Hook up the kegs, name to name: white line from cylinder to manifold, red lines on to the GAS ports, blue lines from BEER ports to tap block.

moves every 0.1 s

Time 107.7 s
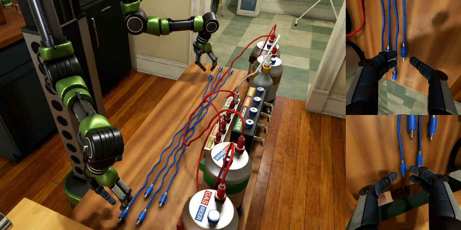C539 R463671360528595487587469462026t500478645i512521646m488521646e417606433 L549671556532594487413535536026t500522646i512479647m488479647e460608552

hold
hold
R503504499502500504500 L502505498501497502500
R506509497504500508500 L506510496502493504500
R509514496505500510500 L508515494502491507500
R509516495505500511500 L509516494502492508500
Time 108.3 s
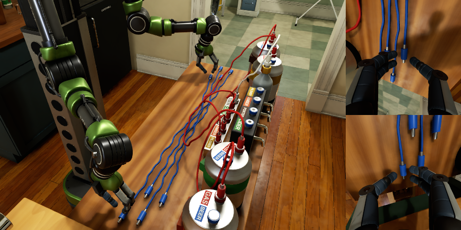C539 R464674359521597491589477460026t500478645i512521646m488521646e420605429 L551674555528595490410530530026t500522646i512479647m488479647e464608552

R507515497504499509500 L507515496502494508500
R504512498503499507500 L504512497502496507500
R501510500502500504500 L502510499502497506500
R500509500501500503500 L500509500
R500510501 L500509501501499502500
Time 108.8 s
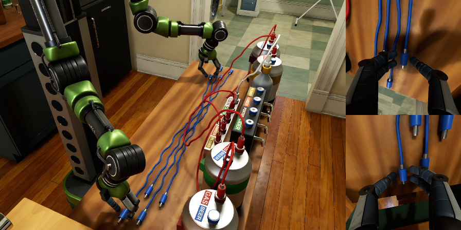C539 R466680358513599495591486460026t500478645i512521646m488521646e425602423 L552679554520598494406521526026t500522646i512479647m488479647e472606552

R500509500 L500510500
R500507500
L499504500
hold
hold
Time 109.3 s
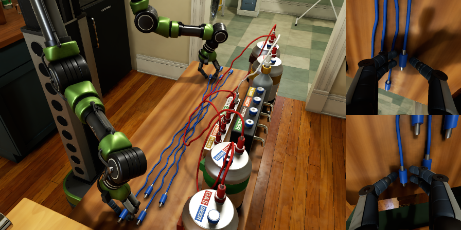C539 R466681358512599494591486460025t500479645i512521646m488521646e427601422 L552681554520598495406520526025t500521645i512479647m488479647e473606552

Lt500501500
hold
R500502501t500503500i500496500m500496500 L500503500t500497500i500504500m500505499
R500506501t500504500i500495500m500495500 L500507500i500505500m500506500
R500510501 L500511500
R500510501t500504500i500495500m500495500 L501511500t500497501i500505500m500505500
R501510500t500503501i500495500m500495500 Li500505500m500506499
